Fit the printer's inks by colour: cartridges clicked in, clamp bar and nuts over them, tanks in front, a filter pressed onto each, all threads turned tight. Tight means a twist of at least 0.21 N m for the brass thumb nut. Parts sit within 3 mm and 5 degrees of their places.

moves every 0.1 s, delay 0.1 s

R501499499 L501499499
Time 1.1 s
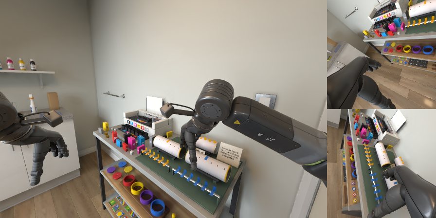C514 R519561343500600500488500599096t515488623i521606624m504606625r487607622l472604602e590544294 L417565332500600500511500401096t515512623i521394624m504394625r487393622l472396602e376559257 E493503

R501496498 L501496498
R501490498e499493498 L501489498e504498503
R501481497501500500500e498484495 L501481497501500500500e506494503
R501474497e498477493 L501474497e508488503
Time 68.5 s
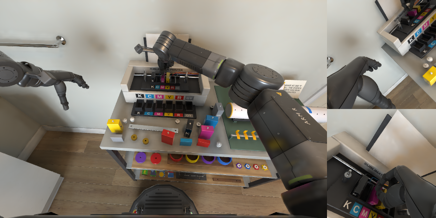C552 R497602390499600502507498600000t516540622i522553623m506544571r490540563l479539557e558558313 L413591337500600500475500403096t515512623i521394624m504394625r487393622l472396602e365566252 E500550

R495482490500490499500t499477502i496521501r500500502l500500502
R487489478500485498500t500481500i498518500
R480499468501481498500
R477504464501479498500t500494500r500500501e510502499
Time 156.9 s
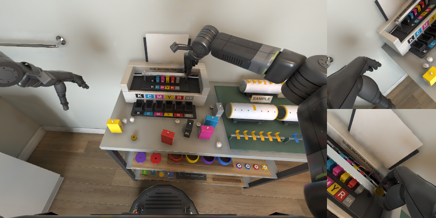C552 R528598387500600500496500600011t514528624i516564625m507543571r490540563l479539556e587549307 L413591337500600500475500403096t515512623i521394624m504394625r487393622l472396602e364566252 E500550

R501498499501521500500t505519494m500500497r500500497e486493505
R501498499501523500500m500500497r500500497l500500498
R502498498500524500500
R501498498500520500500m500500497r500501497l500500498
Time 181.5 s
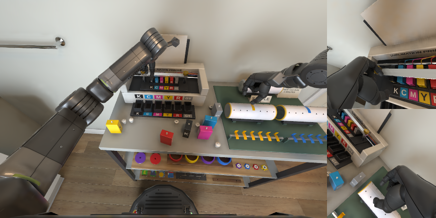C552 R581592337500600500476500597020t515522624i515571626m506543574r490540566l478539559e632549249 L479598380500600501552501415023t515481624i516429625m506456573r490460563l479461558e435575310 E500550

L480500509i498498500r500500502e489492501
L488500515i498495500
L496500517i499490501
L503500517i499488501
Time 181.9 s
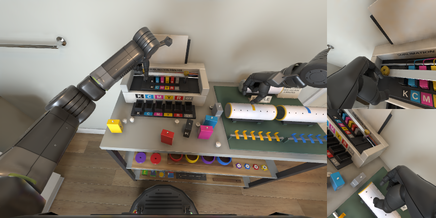C551 R582592337500600500476500597020t515522624i515571626m506543574r490540566l478539559e633549250 L473598383500600500553500415021t515481624i515434624m507456574r490460565l478461559e430573311 E500550

L510499514i500488501
L515499509
L516499502
L514498495i501501500
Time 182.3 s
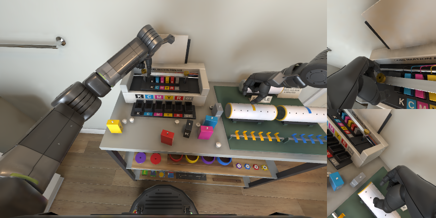C552 R582592337500600500476500597020t515522624i515571626m506543574r490540566l478539559e633549249 L476599388500600500553500415028t515481624i514419625m507456574r490460566l478461559e435571311 E500550

L511498488i501503500
L506499482i500504500
L499499480i500508500
L488499481i499510500
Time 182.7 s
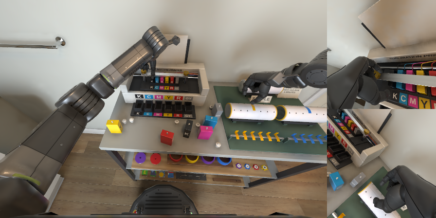C552 R581592337500600500476500597020t515522624i515571626m506543574r490540566l478539559e633549249 L481598383500600501552501415030t515481624i517417626m507456574r490460566l478461559e437572311 E500550

L479500487i498509499
L475500498i498503499
L479501508i498498500
L486501515i498495501
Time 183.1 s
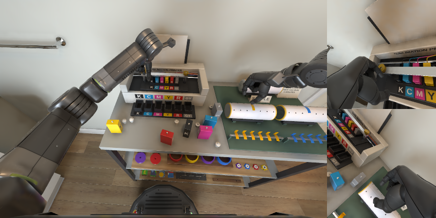C551 R581592337500600500476500597020t515522624i515571626m506543574r490540566l478539559e633549250 L475598381500600501552501415022t515481624i516433624m507456574r490460566l478461559e431575310 E500550

L495501517i498490502m500500501
L503501517i498487502
L510500514i499488501
L514499509i500494500
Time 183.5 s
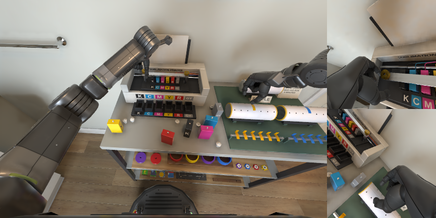C551 R582592337500600500476500597020t515522624i515571626m506543574r490540566l478539559e634549250 L474599386500600500553500415027t515481624i513422626m507456574r490460566l478461559e433573311 E500550

L515498502i501499500
L514498495i501502500
L511499488i501504500e503500500
L506499483i501506500
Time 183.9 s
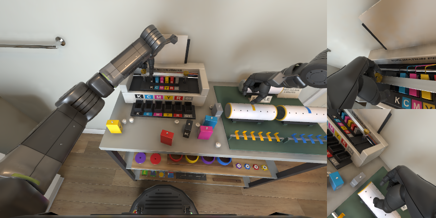C552 R581592337500600500476500597020t515522624i515571626m506543574r490540566l478539559e633549249 L479598387500600500553500415030t515481624i514417626m507456575r490460566l478461559e437571311 E500550

L499500480i501509500
L488500480i499511499
L479500486i499510499
L475500498i498504499
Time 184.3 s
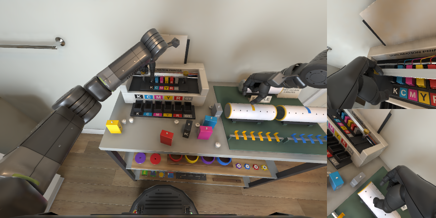C552 R581592337500600500476500597020t515522624i515571626m506543574r490540566l478539559e632549249 L479599380500600501552501414024t515481624i517427625m507456575r490460566l478461559e433574310 E500550

L479501509i498499500
L486501516i498495501
L495501517i498491501
L503501517i499487502
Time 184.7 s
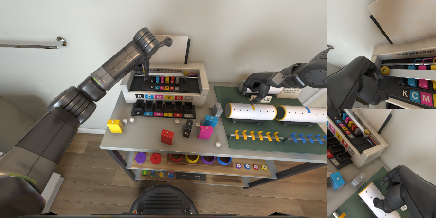C551 R581592337500600500476500597020t515522624i515571626m506543574r490540566l478539559e633549250 L473599384500600500553500415020t515481624i515435624m507456575r490460566l478461559e430574311 E500550

L510500515i499486502
L515499510i500492501
L516499502i501498500
L514499495i501501500
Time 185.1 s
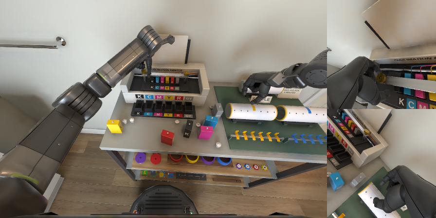C552 R582592337500600500476500597020t515522624i515571626m506543574r490540566l478539559e633549249 L477599387500600500553500415029t515481624i514419626m507456575r490460566l478461559e435571311 E500550

L510498488i501504500
L506499483i501505500
L499499480i500508500
L488499481i499510499
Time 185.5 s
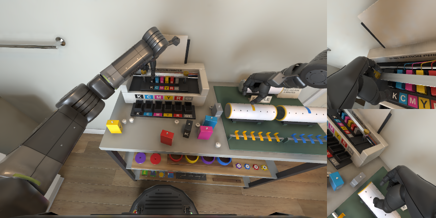C552 R581592337500600500476500597020t515522624i515571626m506543574r490540566l478539559e633549249 L481599383500600501552500415030t515481624i517417626m507456575r490460566l478461559e437573311 E500550

L479499487i498509499e479504497
L475500498i498503499
L479500509
L486501516i498495500
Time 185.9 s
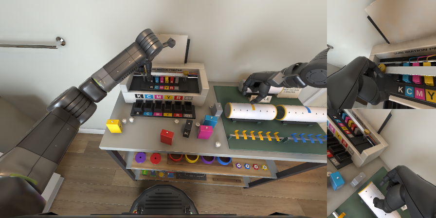C551 R581591337500600500476500597020t515522624i515571626m506543574r490540566l478539559e633549250 L475598381500600501552501415022t515481624i516432624m507456575r490460566l478461559e430574310 E500550

L495501518i498491501
L503500517i499487502
L507500514i499487502
L507499508i500493501
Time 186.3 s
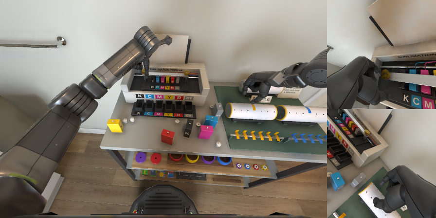C551 R582591337500600500476500597020t515522624i515571626m506543574r490540566l478539559e634549250 L474599386500600500553500415027t515481624i513423625m507456575r490460566l478461559e432572311 E500550

Li501498500
Li501501500
Li501504500
Li501505500
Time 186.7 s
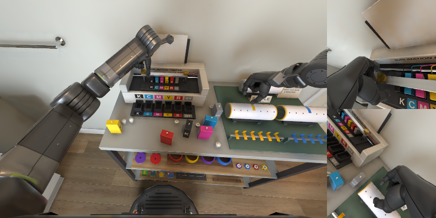C552 R581592337500600500476500597020t515522624i515571626m506543574r490540566l478539559e633549249 L475599387500600500553500415029t515481624i514419626m507456575r490460566l478461559e434571311 E500550

Li500506500
hold
L499499498i500506499
hold
Li501506499
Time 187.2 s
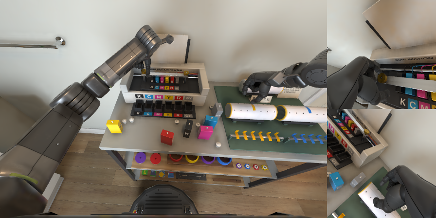C552 R582592337500600500476500597020t515522624i515571626m506543574r490540566l478539559e633549249 L475599387500600500553500415027t515481624i515422626m507456575r490460566l478461559e434571311 E500550

Li501506499
Li501507499
L500499498
L504499499i500507500
L510498499i500507500
L514498496i500508500
